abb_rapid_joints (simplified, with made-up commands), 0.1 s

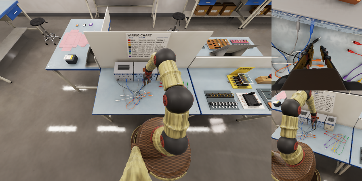R joints -6 43 37 72 0 28 -8, 643 64 78, 0 0 -100, 24 -97 0, 26. Torso joints 413. Base. Head 0 63. Camera 44 193 1084, 45 0 -90, 0 -100 0
MoveAbsJ [-5.8,42.8,37.3,72.0,0.3,27.5,-8.2], v10, fine, tool0;
g_MoveTo 25.9;
Set_torso [413.2];
Set_base [0.0,0.0,0.0];
Set_head [-0.1,63.2];

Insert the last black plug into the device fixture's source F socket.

MoveAbsJ [-6.1,43.0,37.1,71.9,0.2,27.7,3.6], v20, fine, tool0;
